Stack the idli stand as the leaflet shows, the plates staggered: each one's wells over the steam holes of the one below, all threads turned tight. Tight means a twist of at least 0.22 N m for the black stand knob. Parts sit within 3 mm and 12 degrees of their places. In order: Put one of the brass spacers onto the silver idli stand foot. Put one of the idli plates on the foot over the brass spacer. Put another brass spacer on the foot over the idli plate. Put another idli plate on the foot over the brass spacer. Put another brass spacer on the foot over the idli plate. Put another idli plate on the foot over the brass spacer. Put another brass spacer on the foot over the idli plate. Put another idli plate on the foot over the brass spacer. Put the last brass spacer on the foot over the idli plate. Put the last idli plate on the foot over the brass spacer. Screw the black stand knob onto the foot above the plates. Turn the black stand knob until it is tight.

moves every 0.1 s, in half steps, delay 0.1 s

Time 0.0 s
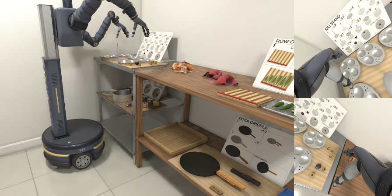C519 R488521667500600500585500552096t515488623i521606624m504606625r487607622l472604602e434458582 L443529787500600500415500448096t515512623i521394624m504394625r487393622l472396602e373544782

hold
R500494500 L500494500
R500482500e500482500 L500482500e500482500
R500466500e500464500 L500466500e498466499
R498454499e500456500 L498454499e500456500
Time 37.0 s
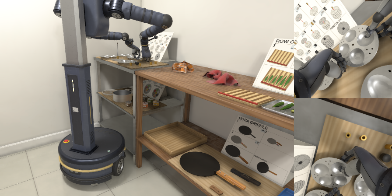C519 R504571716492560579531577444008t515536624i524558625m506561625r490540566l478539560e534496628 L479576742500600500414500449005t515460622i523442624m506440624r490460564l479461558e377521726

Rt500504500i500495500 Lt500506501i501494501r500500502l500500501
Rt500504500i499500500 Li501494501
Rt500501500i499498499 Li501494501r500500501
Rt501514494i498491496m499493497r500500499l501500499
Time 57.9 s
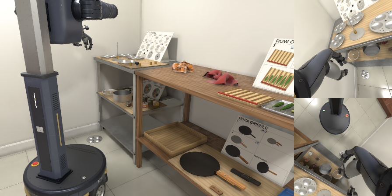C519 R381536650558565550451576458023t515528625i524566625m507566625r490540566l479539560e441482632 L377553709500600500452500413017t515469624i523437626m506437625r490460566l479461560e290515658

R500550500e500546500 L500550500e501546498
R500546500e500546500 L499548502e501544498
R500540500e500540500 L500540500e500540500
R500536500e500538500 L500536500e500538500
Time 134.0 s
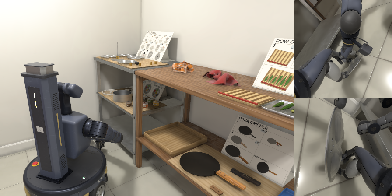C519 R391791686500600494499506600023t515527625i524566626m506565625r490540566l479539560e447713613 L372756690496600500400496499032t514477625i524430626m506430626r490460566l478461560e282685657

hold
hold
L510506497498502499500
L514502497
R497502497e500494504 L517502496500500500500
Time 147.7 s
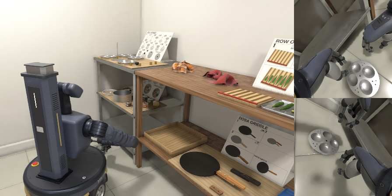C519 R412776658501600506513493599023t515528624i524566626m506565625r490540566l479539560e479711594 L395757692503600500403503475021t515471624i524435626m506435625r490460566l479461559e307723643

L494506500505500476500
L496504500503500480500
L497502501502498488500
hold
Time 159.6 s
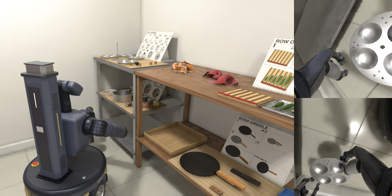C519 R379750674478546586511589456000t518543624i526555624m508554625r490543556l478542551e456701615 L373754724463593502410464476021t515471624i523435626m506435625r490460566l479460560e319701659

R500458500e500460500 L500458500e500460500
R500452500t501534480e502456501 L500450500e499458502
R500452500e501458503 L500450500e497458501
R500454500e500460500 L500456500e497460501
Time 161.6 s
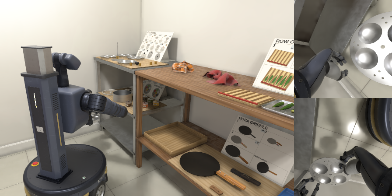C519 R379706674478546586511589456000t517542624i526555624m508554625r490543556l478542551e457658616 L373710724463593502410464476021t515471624i523435626m506435625r490460566l479460560e319658659

R500460500t500534480e500462500 L500462500e500462500
R500460500e500462500 L500462500e500462500
R500462500e500462500 L500462500e500462500
R500462500e500462500 L500460500e500462500
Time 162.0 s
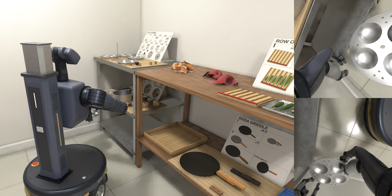C519 R379697674478546586511589456000t517542624i526555624m508554625r490543556l478542551e457649616 L373702724463593502410464476021t515471624i523435626m506435625r490460566l479460560e319649659

R500460500e500462500 L500462500e500462500
R500460500e500462500 L500462500e500462500
R500462500e501464498 L500462500e500462500
R500464500e499464497 L500464500e500462500
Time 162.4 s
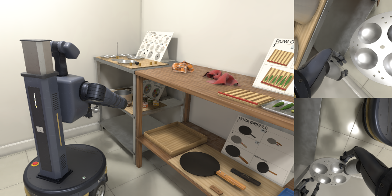C519 R379688674478546586511589456000t517542624i526555624m508554625r490543556l478542551e457641616 L373693724463593502410464476021t515471624i523435626m506435625r490460566l479460560e319641659

R501462498e500462500 L500462500e500460500
R499458497e500460500 L501458498e500460500
R500458500e500460500 L500458500e500460500
R500460500e500460500 L500460500e500460500
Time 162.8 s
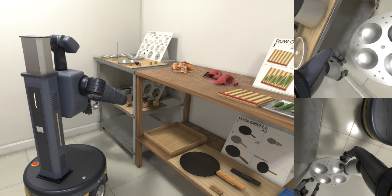C519 R379680674478546586511589456000t517542624i526555624m508554625r490543556l478542551e457632616 L373685724463593502410464476021t515471624i523435626m506435625r490460566l479460560e319632659

R500462500e500460500 L500462500e500462500
R500460500e500460500 L500460500e500462500
R500458500e500462500 L500460500e500462500
R500462500t500533481i494483492e501464498 L501462498e500462500
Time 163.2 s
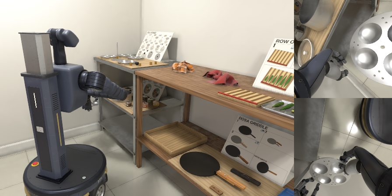C519 R379671674478546586511589456000t517542624i526555624m508554625r490543556l478542551e456623616 L373676724463593502410464476021t515471624i523435626m506435625r490460566l479460560e319623659

R500460500e500462500 L501460498e500460500
R501458498e500460500 L500460500e500460500
R500460500e500460500 L500460500e500460500
R500466500e501462498 L500464500e501462498
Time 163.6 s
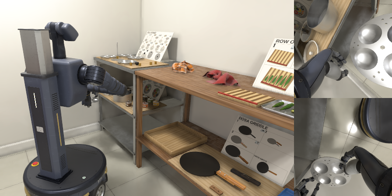C519 R379662674478546586511589456000t516542624i521556624m508554625r490543556l478542551e456615616 L373667724463593502410464476021t515471624i523435626m506435625r490460566l479460560e319615659

R500468500e499464497 L500470500e503464499
R501474498e499470497 L500476500e503468499
R500480500e499478497 L500480500e501478498
R500486500e500488500 L500486500e500488500
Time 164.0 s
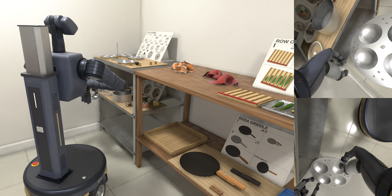C519 R379656674478546586511589456000t516542624i521556624m508554625r490543556l478542551e456607615 L373660724463593502410464476021t515471624i523435626m506435625r490460566l479460560e319607659

Le500494500
hold
hold
Rt500533481i499483492m497483489
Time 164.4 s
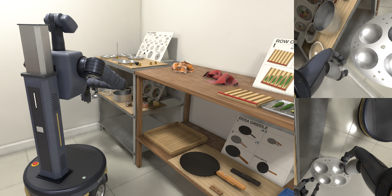C519 R379654674478546586511589456000t516542624i521556624m508554625r490543556l478542551e456605615 L373659724463593502410464476021t515471624i523435626m506435625r490460566l479460560e319605659

hold
hold
R500494500 L501496498
R500488500e500492500 L501490498e498492499
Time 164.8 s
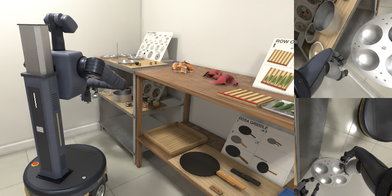C519 R379654674478546586511589456000t516542623i523555624m506554624r490543556l478542551e456605615 L373659724463593502410464476021t515471624i523435626m506435625r490460566l479460560e319605659

R500482500m498482489e500484500 L498482499e500482500
R500476500e500476500 L500474500e500474500
R501470498e500468500 L500468500e500468500
R501462498e500462500 L500462500e500462500
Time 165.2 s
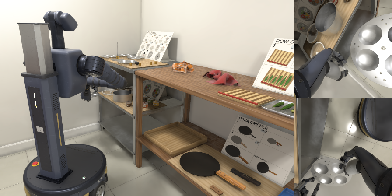C519 R379650675478546586511589456000t516542623i523555624m506554624r490543556l478542551e456602615 L373655724463593502410464476021t515471624i523435626m506435625r490460566l479460560e319602659

R500454500e500458500 L500456500e500458500
R500448500e499456502 L500450500e497456501
R498448499e501456503 L500450500e497458501
R498456499e500460500 L500456500e500460500
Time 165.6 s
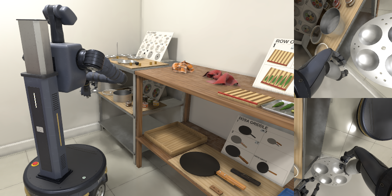C519 R379641674478546586511589456000t516542623i523555624m506554624r490543556l478542551e456593615 L373646724463593502410464476021t515471624i523435626m506435625r490460566l479460560e319592659

R500458500e500460500 L500458500e500460500
R501458498e502460501 L501458498e500460500
R501462498e501462498 L501460498e500462500
R500462500e501462498 L500460500e500460500
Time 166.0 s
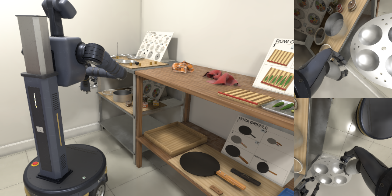C519 R379631674478546586511589456000t516542623i523555624m506554624r490543556l478542551e456583616 L373636724463593502410464476021t515471624i523435626m506435625r490460566l479460560e319584659

R500462500e500460500 L500462500e500460500
R500458500e500460500 L500460500e500460500
R501458498e500460500 L500460500e500460500
R501460498t500532482m498481488e500460500 L500460500e500460500
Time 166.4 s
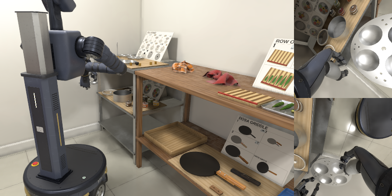C519 R379622674478546586511589456000t516542623i523555624m506554624r490543556l478542551e456575616 L373627724463593502410464476021t515471624i523435626m506435625r490460566l479460560e319575659

R500460500e500460500 L500458500e500460500
R500458500e500460500 L500460500e500460500
R500460500e500460500 L500460500e500460500
R500460500e501462498 L501462498e500462500
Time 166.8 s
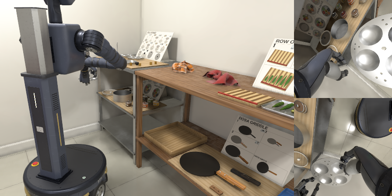C519 R379613674478546586511589456000t515542623i523555624m506554624r490543556l478542551e456566616 L373618724463593502410464476021t515471624i523435626m506435625r490460566l479460560e319566659

R500460500e501462498 L501462498e500462500
R501458498e500460500 L500458500e500460500
R501460498e500460500 L500458500e500460500
R500462500e500460500 L500460500e500460500
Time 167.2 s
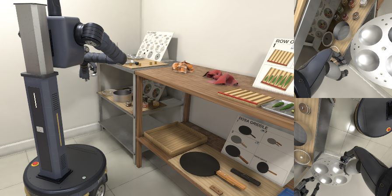C519 R379605674478546586511589456000t515542623i523555624m506554624r490543556l478542551e456557616 L373610724463593502410464476021t515471624i523435626m506435625r490460566l479460560e319557659

R500460500e500460500 L500460500e500460500
R500458500e500462500 L500460500e500460500
R500458500e500462500 L501460498e500462500
R501462498e500462500 L501462498e500462500
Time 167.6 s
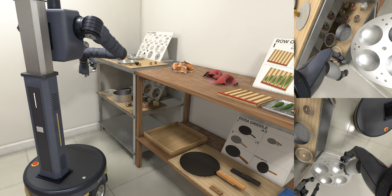C519 R379596674478546586511589456000t515542623i523555624m506554624r490543556l478542551e456548616 L373601724463593502410464476021t515471624i523435626m506435625r490460566l479460560e319548659

R500462500e500462500 L498462499e500462500
R500460500e500462500 L498462499e500462500
R500458500e500460500 L500460500e500460500
R501458498e500460500 L500458500e500460500
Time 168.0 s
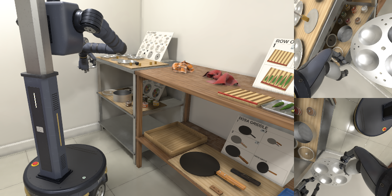C519 R379587675478546586511589456000t515542623i523555624m506554624r490543556l478542551e456540616 L373592724462593502410464476021t515471624i523435626m506435625r490460566l479460560e319540659

R501460498e500460500 L500458500e500460500
R500460500e500462500 L501460498e500460500
R500460500e500462500 L500460500e500460500
R498460499e500462500 L500460500e500462500
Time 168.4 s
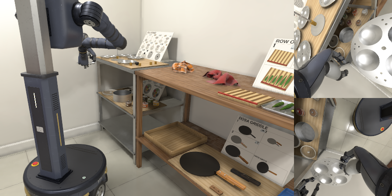C519 R379578674478546586511589456000t515542623i523555624m506554624r490543556l478542551e457531616 L373583724463593502410464476021t515471624i523435626m506435625r490460566l479460560e319531659

R498464499e500462500 L500464500e501462498
R500470500e499464497 L501472498e503464499
R501478498e500474496 L501480498e503470499
R501486498e501484498 L500486500e501482498
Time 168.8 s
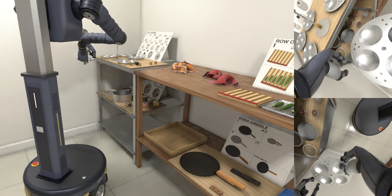C519 R379571675478546586511589456000t515542623i523555624m506554624r490543556l478542551e456522615 L373576724463593502410464476021t515471624i523435626m506435625r490460566l479460560e319522659

L500492500
hold
R500496500
hold
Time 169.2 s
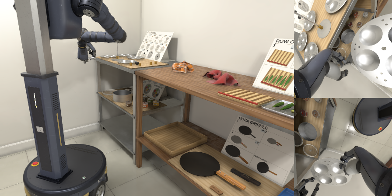C519 R379569674478546586511589456000t515542623i523555624m506554624r490543556l478542551e456520615 L373574724463593502410464476021t515471624i523435626m506435625r490460566l479460560e319520659

hold
R505484493 L500480504
R508468486 L501460513
R510456480502504501500 L503436520
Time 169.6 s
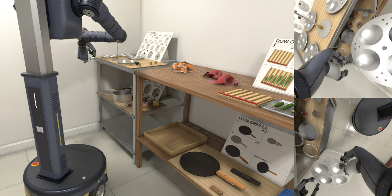C519 R380568674478546586511589456000t515542623i523555624m506554624r490543556l478542551e457520615 L373572725462593502410464476021t515471624i523435626m506435625r490460566l479460560e319519659

R511448476500508500500 L504422523
R512438475500512500500 L504414527
R510432474500514500500 L504412529
R510430474500514500500 L504412529
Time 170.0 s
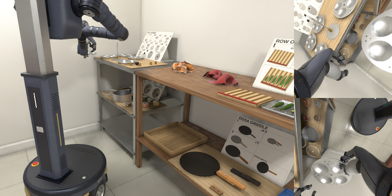C519 R382557669482546587509589455000t515542623i523555624m506554624r490543556l478542551e460516616 L373556730463593502410464476021t515471624i523435626m506435625r490460566l479460560e322511664

R512428475500514500500 L504414527
R513428473500516500500 L504414527
R510430474499516502500e496468516 L504416527
R509440478499512502500e499454519 L505432521
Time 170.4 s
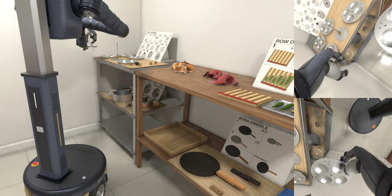C519 R385541663492546588504589454000t515542623i523555624m506554624r490543556l478542551e460511619 L374537736463593502410464476021t515471624i523435626m506435625r490460566l479460560e328497668

R507452481500510500500e501448520 L501452513
R504474491e499466513 L500476506
L500492504
R500500500
